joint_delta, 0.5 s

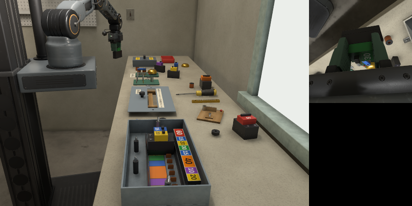R joints -66 65 49 0 66 -77, 313 568 151, 0 0 -100, 61 80 0, 37. Torso joints 577. Base. Camera 196 -1066 404, 21 91 -37, 97 -22 1

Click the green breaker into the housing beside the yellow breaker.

R498501499499500502463 B499500420
